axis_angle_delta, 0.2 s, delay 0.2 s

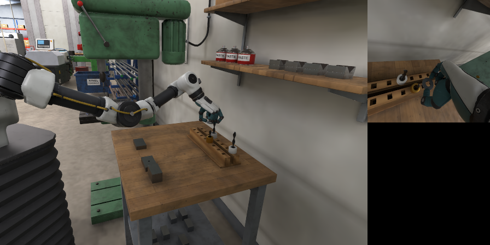R 574 -582 150, 13 2 -99, 7 -100 -1, 18, tips 17 24 107, 17 69 108, 6 45 64, -10 41 58, -21 41 52. Camera -329 -813 489, 87 35 -34, 38 -92 3

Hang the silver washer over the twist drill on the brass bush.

position: 1.3 0.1 -0.2; rotation: -0.33 -0.26 0.91 1.2; gripper: 0.3; thumb: 0.0 0.2 -0.1; index: 0.1 -0.5 -0.1; middle: 0.0 0.0 0.0; ring: 0.0 -0.1 0.0; little: 0.0 0.0 0.0
